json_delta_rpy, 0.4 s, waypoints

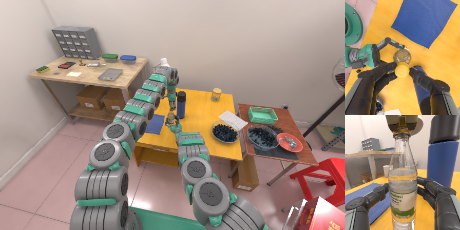R 832 169 106, 86 51 0, 51 -86 -1, 49, tips 0 -33 144, 12 34 147, -12 33 147. L 840 165 216, -1 0 -100, 90 44 -1, 21, tips 0 20 145, 12 -19 146, -12 -17 146. Camera 31 14 942, 70 13 -70, 17 -98 0

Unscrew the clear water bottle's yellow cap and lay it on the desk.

{"right": {"position": {"x": -1.2, "y": 1.6, "z": -0.6}, "rotation": {"roll": -0.6, "pitch": -0.4, "yaw": -0.2}, "grip": 0.27, "thumb": {"thumb_x": 0.0, "thumb_y": 27.9, "thumb_z": -8.0}, "index": {"index_x": 0.0, "index_y": -26.4, "index_z": -7.7}, "middle": {"middle_x": 0.0, "middle_y": -25.8, "middle_z": -7.6}}, "left": {"position": {"x": -0.5, "y": -0.1, "z": 1.5}, "rotation": {"roll": 0.1, "pitch": -0.2, "yaw": 16.8}, "grip": 0.05, "thumb": {"thumb_x": 0.0, "thumb_y": -29.8, "thumb_z": -15.9}, "index": {"index_x": 0.0, "index_y": 25.6, "index_z": -11.7}, "middle": {"middle_x": 0.0, "middle_y": 22.1, "middle_z": -9.5}}}
